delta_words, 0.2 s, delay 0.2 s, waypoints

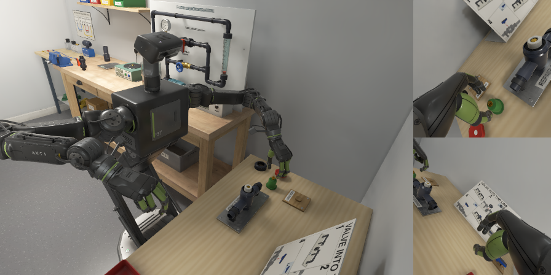R -112 492 442, 33 94 -9, 90 -34 -26, 30, tips 15 24 124, 24 69 125, 7 70 125, -10 40 66, -21 39 60. L 323 619 785, 0 100 0, -48 0 88, 47, tips 15 -16 125, 24 -77 125, 6 -77 125, -10 -40 66, -21 -39 60. Base. Camera 713, 3 51 86, 100 -5 0

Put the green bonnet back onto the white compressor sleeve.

R left 1 down 1 near 1 open 1t500500500i500500500r500500500l500500499 L right 1 down 3 away 1 tipaway 0 open 1t500500500i500499500m500499500r500499498l500499498 B500500500
